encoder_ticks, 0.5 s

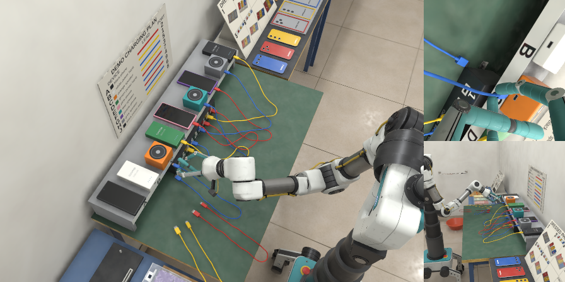R joints 16 3 -41 105 -21 -75 41, 652 -22 113, 79 0 -62, 62 1 79, 35, tips 0 53 154, 7 4 198, -10 3 199. Torso joints 433. Base. Camera 223 572 1385, 25 -49 -83, -90 -44 -1
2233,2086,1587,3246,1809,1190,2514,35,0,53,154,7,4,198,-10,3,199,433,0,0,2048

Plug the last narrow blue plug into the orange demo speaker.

2265,2081,1580,3234,1822,1154,2480,20,0,53,154,-1,2,195,-3,2,196,433,0,0,2048
